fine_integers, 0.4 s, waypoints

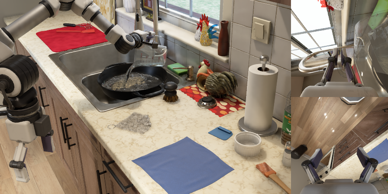R 564 -247 264, 0 0 -100, 0 100 0, 96. L 542 788 225, 26 96 -13, -21 -8 -97, 9. Camera 1000 -791 759, -27 84 -46, 96 28 -5
56410,-24673,26390,10,-31415,-4,9600,54163,78781,22540,-16618,3808,-629,888

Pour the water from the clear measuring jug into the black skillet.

56394,-24684,26401,10,-31431,-16,9600,51856,77907,23395,-15936,2623,-1689,0
